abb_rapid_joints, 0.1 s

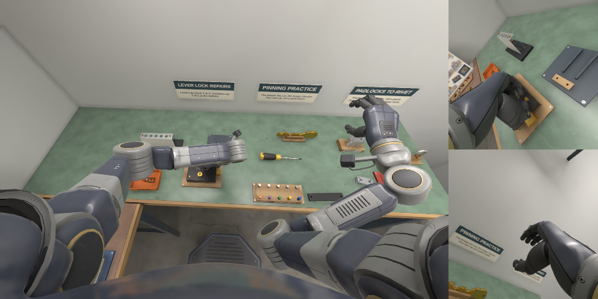R joints -38 17 89 123 50 -66 -53, 479 -359 354, 77 -4 -64, 64 -3 77, 50, tips 15 14 124, 21 79 126, 4 79 125, -12 80 122, -28 82 109. L joints 8 51 -95 70 31 -104 143, 446 82 47, 0 -1 -100, -30 -95 1, 6, tips 18 -32 106, 18 -62 108, 7 -44 74, -10 -41 66, -21 -39 59. Torso joints 773. Base. Head 3 58. Camera 102 3 739, 53 3 -85, 5 -100 0
T_ROB_R: MoveAbsJ [-37.8,17.4,89.4,123.4,49.7,-66.3,-53.3], vmax, fine, tool0;
T_ROB_R: g_MoveTo 50.2;
T_ROB_R: Set_thumb [14.5,14.2,124.5];
T_ROB_R: Set_index [21.0,79.3,125.7];
T_ROB_R: Set_middle [4.1,79.5,125.2];
T_ROB_R: Set_ring [-12.4,80.1,121.7];
T_ROB_R: Set_little [-27.5,81.8,109.4];
T_ROB_L: MoveAbsJ [7.5,51.0,-94.8,70.5,31.4,-103.5,142.6], vmax, fine, tool0;
T_ROB_L: g_MoveTo 6.1;
T_ROB_L: Set_thumb [17.8,-32.0,106.2];
T_ROB_L: Set_index [17.8,-62.3,107.8];
T_ROB_L: Set_middle [6.6,-43.9,73.6];
T_ROB_L: Set_ring [-9.9,-40.5,65.7];
T_ROB_L: Set_little [-20.9,-39.4,59.5];
Set_torso [772.8];
Set_base [0.0,0.0,0.0];
Set_head [3.1,58.0];

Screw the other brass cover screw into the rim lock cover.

T_ROB_R: MoveAbsJ [-37.8,17.5,89.4,123.3,49.7,-66.3,-53.3], vmax, fine, tool0;
T_ROB_R: Set_thumb [14.6,13.8,124.5];
T_ROB_R: Set_index [21.0,79.5,125.7];
T_ROB_R: Set_middle [4.0,79.0,125.4];
T_ROB_R: Set_ring [-12.4,79.9,121.7];
T_ROB_R: Set_little [-27.4,82.2,108.7];
T_ROB_L: MoveAbsJ [7.4,50.9,-94.8,69.8,31.3,-103.1,142.4], vmax, fine, tool0;
T_ROB_L: g_MoveTo 6.0;
T_ROB_L: Set_thumb [17.7,-32.1,106.2];
T_ROB_L: Set_index [17.5,-62.2,107.8];
T_ROB_L: Set_middle [6.6,-44.0,73.7];
T_ROB_L: Set_ring [-10.0,-40.5,65.3];
T_ROB_L: Set_little [-20.6,-39.4,59.6];
